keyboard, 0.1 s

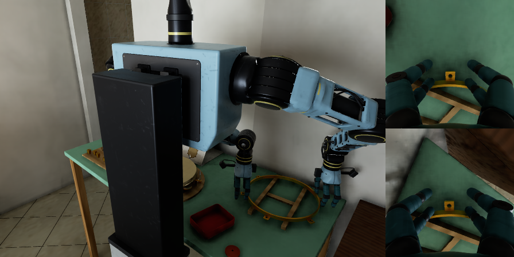R 506 620 809, 1 100 0, -13 0 -99, 56, tips 19 -36 131, 19 36 131, -19 36 131, -19 -36 131. L 190 618 849, -1 100 0, 12 0 99, 56, tips 19 36 131, 19 -36 131, -19 -36 131, -19 36 131. Base. Camera 651, 0 38 92, 100 0 0

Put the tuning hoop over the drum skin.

R> a1 x1 L> d1
